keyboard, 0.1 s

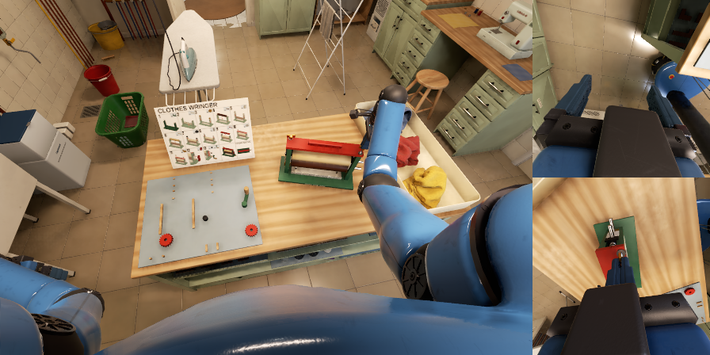R 387 666 567, 0 100 0, -15 0 -99, 3. L -710 776 102, 0 100 0, 99 0 17, 94. Base. Head -10 58. Camera 1753, 0 85 53, 100 0 0

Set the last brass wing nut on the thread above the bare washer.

R> f5 x3
